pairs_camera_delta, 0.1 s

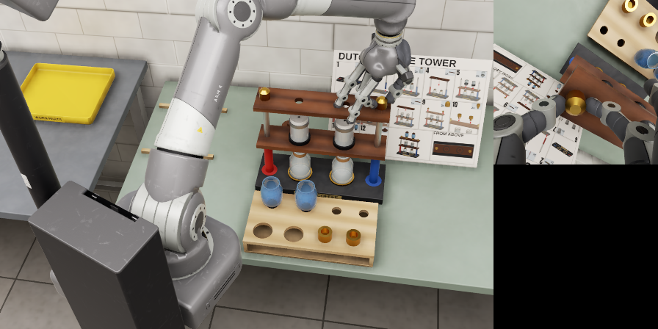R 327 -160 1646, 6 68 73, -94 28 -18, 23, tips 0 -25 175, 30 94 176, 0 22 178, -30 100 174. Base. Camera 1451, -7 -67 -74

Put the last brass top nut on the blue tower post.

position x=+0 y=-1 z=-1 rotation rx=+0.1 ry=-1.6 rz=-2.3 grip=-13 thumb thumb_x=+0 thumb_y=-1 thumb_z=+0 index index_x=+0 index_y=+0 index_z=+0 middle middle_x=+0 middle_y=+0 middle_z=+0 ring ring_x=+0 ring_y=+0 ring_z=+0 | base forward=+0 left=+0 turn_left=+0.0
